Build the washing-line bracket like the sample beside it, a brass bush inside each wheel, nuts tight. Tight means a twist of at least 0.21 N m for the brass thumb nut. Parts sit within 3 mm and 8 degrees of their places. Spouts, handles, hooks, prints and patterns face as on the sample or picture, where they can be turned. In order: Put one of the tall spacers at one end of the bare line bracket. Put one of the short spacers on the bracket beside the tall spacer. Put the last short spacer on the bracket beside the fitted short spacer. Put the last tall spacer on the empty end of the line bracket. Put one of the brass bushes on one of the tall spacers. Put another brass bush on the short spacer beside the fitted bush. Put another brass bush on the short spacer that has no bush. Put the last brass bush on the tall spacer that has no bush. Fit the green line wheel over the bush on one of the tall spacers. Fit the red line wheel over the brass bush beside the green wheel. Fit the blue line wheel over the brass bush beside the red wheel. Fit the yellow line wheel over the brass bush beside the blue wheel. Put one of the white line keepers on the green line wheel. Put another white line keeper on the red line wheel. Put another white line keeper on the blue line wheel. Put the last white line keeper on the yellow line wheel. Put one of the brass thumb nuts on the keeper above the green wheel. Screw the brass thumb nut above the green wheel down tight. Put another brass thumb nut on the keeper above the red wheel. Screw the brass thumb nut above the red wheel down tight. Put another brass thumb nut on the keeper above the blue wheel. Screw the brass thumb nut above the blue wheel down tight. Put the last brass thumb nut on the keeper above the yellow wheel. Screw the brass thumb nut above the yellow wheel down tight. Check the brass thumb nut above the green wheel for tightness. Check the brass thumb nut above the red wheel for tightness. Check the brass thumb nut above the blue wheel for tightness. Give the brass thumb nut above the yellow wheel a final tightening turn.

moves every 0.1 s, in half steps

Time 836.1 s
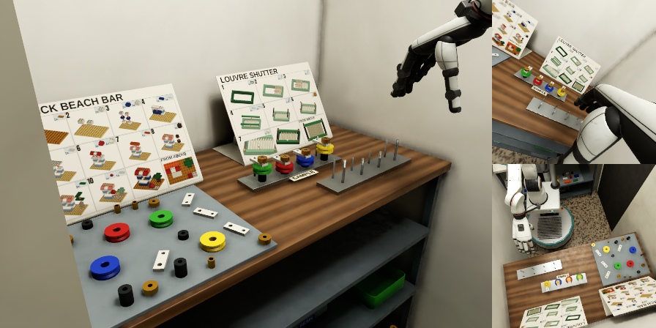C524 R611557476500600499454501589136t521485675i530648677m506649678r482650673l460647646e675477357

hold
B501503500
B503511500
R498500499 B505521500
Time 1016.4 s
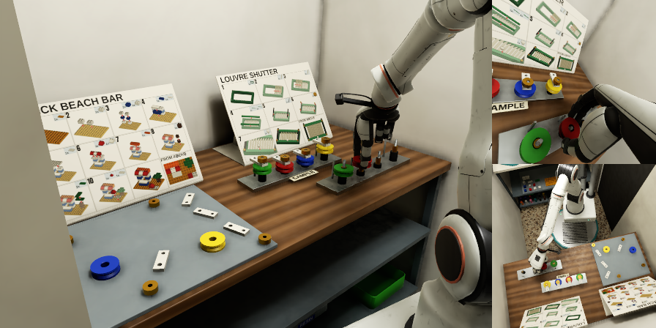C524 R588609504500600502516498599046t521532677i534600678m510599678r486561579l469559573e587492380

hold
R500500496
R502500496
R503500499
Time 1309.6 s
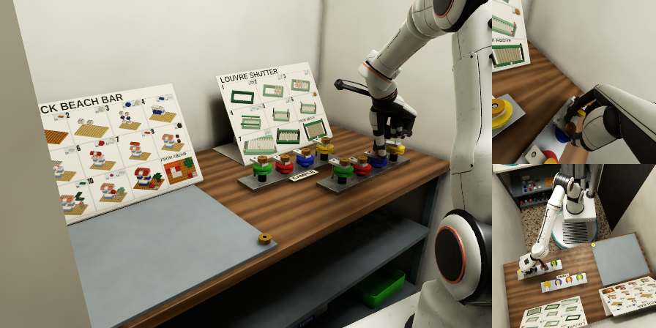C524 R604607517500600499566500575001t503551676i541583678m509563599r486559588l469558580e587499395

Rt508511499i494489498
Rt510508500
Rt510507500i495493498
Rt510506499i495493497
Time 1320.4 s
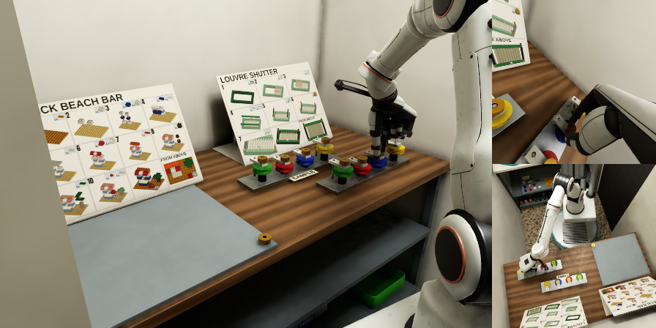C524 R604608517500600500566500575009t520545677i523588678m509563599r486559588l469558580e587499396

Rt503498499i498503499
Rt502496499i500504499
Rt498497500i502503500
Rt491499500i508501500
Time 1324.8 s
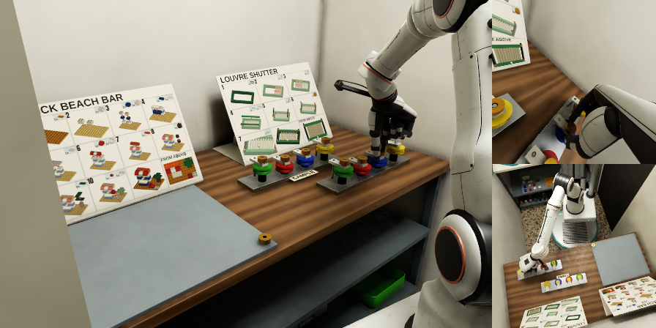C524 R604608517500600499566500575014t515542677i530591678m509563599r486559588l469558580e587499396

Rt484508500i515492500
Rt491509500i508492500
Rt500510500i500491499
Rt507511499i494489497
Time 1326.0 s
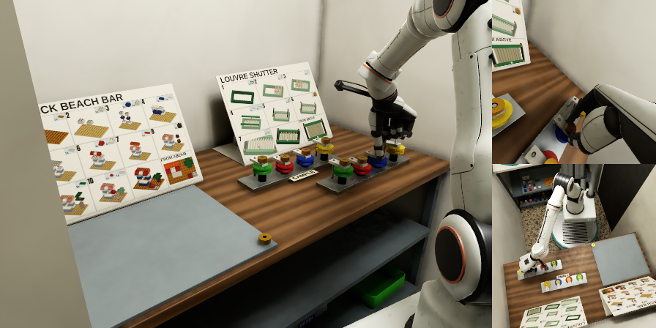C524 R604608517500600500565500576005t512548676i529586678m509563599r486559588l469558580e587499396

Rt514509497i494491496
Rt513510497i496490497
Rt508507498i498493498
Rt506500499i499500499
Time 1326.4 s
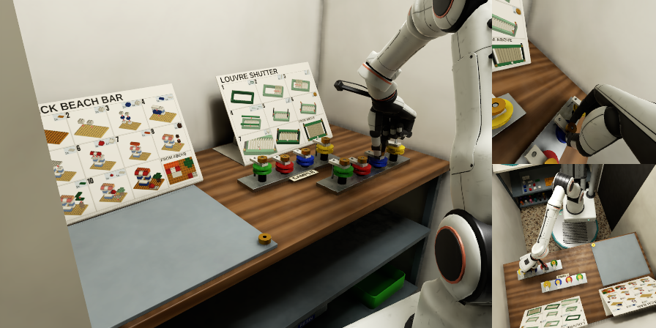C524 R604608518500600500565500576009t518546676i523588678m509563599r486559588l469558580e587499396

Rt505495500i499505500
hold
hold
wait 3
Rt499500500m500500503r500499502l500500501
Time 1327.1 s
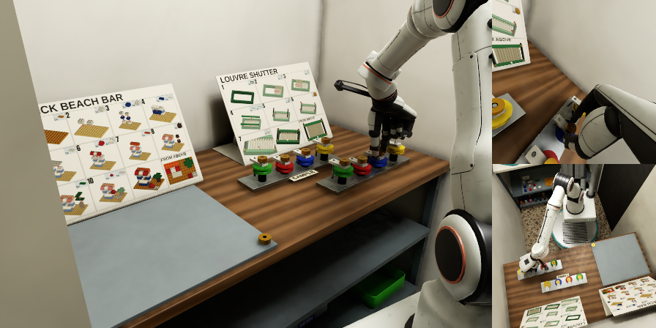C524 R604608517500600499566500575015t522541676i522592678m509563599r486559588l469558580e587499396

Rt499499500i499500500m500498506r500498505l501498504
Rl501498504
R501490498i499500500m499500503r500500503l501498503
R501472498m499501502r500500501
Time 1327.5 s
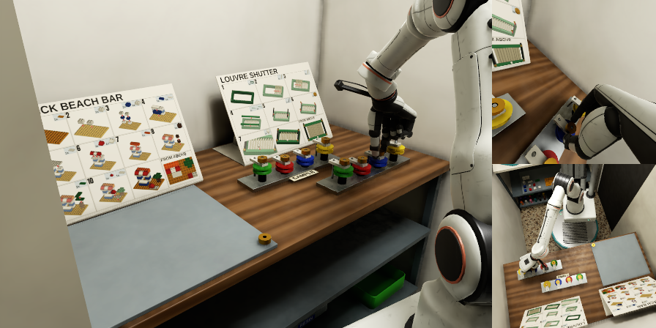C524 R604608517500600499566500575015t522540676i521593678m509561604r486557593l470555584e587499395

R494452493500496500500t500495500i500504500l500500501
R486438483500490500500m500500501
R472442468501482498500
R460464452500472500500
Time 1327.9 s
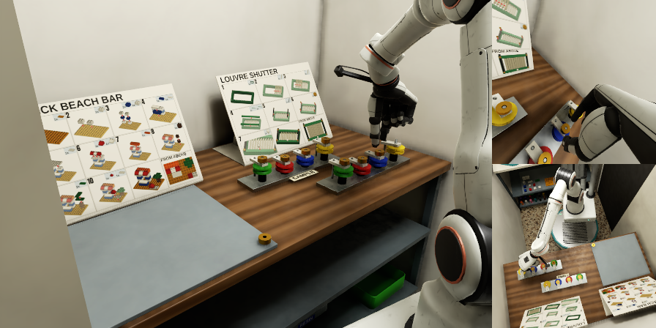C524 R601596514501600500560499580022t521536676i522596678m509562606r486557594l470555585e586495387

R450484444500464500500
R447494440500462500500
R446498439499462502500
R445500441499464502500
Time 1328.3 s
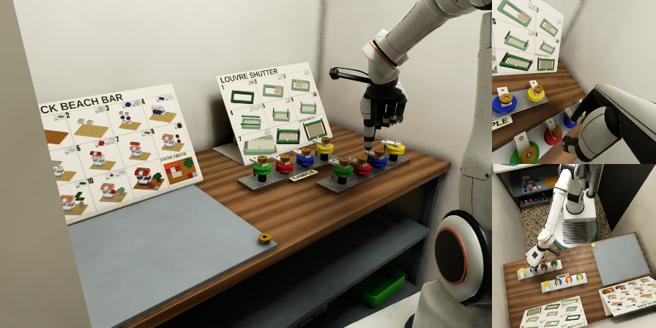C524 R590594502502600501535499593022t521536676i522597678m509562606r486557594l470555585e586490373

R445500441499464502500
R447500442497464501500
R447500440497462501500
R446500439498462504500
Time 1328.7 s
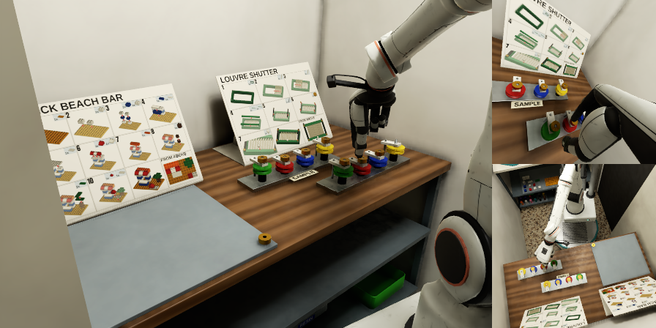C524 R578594489502600501508499600022t521536676i522597678m509562606r486557594l470555585e586488361

R447500442498464504500
R446500444499464502500
R447500442497462501500
R445500441497462503500
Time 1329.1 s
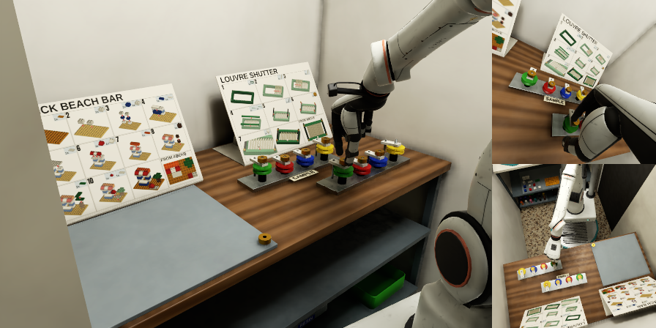C524 R566594476502600501480499598022t522536676i522597678m509562606r486557594l470555585e587488350

R445500441498464504500
R445500441498462504500
R447500442497462503500
R445500441497462503500
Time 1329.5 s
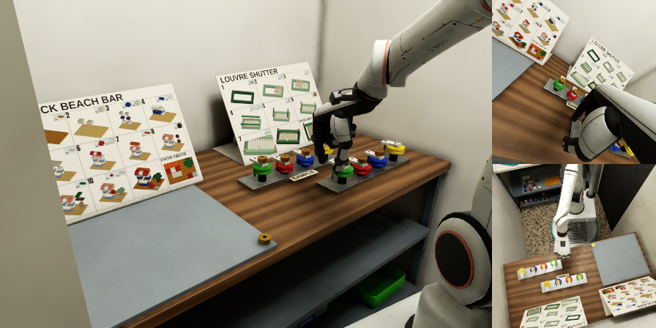C524 R554594464501600501453499588022t522536676i522597678m509562606r486557594l470555585e588488343

R445500441497462501500
R445500441497462501500
R445502441497464503500
R447502442497464503500
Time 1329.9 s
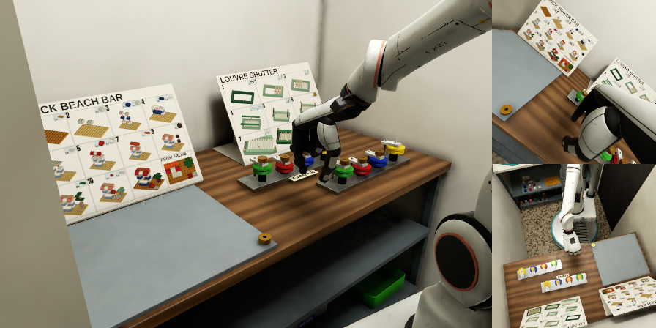C524 R542594451501600501431500572022t522536676i522597678m509562606r486557594l470555585e590489338

R446502444497462503500
R446506444497462503500
R447512442497464503500
R447514442497464501500
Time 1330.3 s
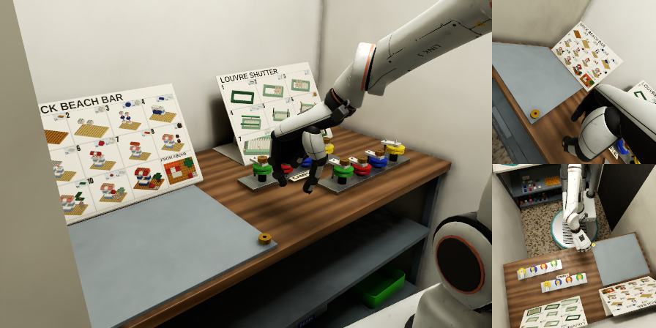C524 R530596438501600501413500550022t521536676i522597678m509562606r486557594l470555585e592490337

R448520445499462502500
R450528448497462503500
R454540450497466503500
R461550459497470501500
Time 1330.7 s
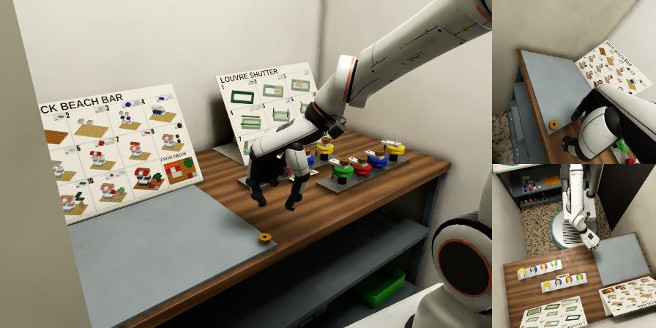C524 R519602427501600501403500524022t521536676i522597678m509562606r486557594l470555585e592489341

R472556468497478501500
R485552485498490504500
R496538494498498504500
R501518498
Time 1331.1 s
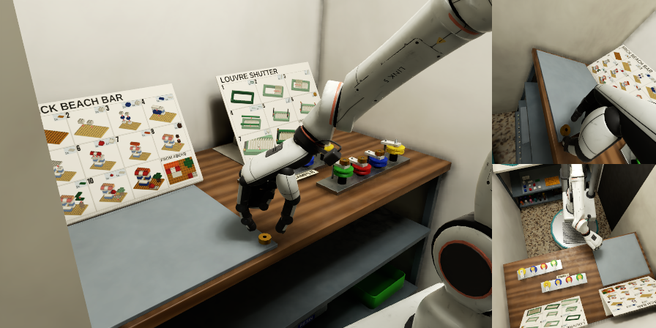C524 R515612423500600500401500514022t522536676i522597678m509562606r486557594l470555585e588488349

hold
hold
R502500501
R502502501
